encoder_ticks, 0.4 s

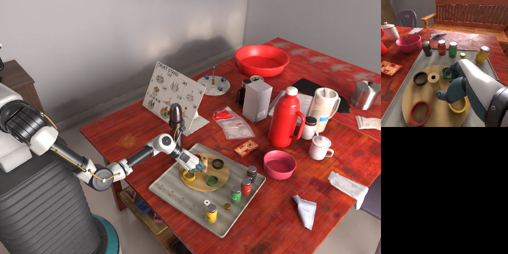R joints 19 24 73 -22 -65 117, 539 -538 85, 59 -12 -80, -20 -98 0, 27, tips 15 17 124, 15 76 126, 7 43 74, -10 40 66, -22 39 60. Torso joints 341. Base. Camera -270 -1085 1124, 62 46 -64, 60 -80 0
2270,2321,2876,1801,1306,3381,27,15,17,124,15,76,126,7,43,74,-10,40,66,-22,39,60,341,0,0,2048

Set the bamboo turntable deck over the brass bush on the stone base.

2329,2296,2734,1758,1394,3404,28,15,17,124,15,76,125,7,43,74,-10,40,66,-21,39,60,341,0,0,2048
